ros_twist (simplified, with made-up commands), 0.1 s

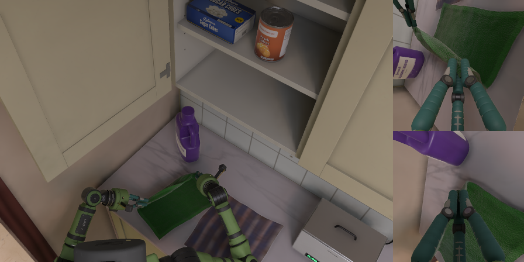R 488 -439 104, 82 -2 -58, -27 -89 -36, 5. L 454 -181 102, -13 -83 -55, -87 36 -34, 8. Camera -307 -61 1534, 56 -25 -79, -39 -92 2

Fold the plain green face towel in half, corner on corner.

right_twist: {linear: {x: -0.044, y: -0.008, z: -0.038}, angular: {x: -0.15, y: -0.04, z: 0.14}}
right_gripper: {position: 0.001}
left_twist: {linear: {x: -0.032, y: -0.012, z: -0.030}, angular: {x: 0.03, y: 0.19, z: -0.03}}
left_gripper: {position: 0.007}
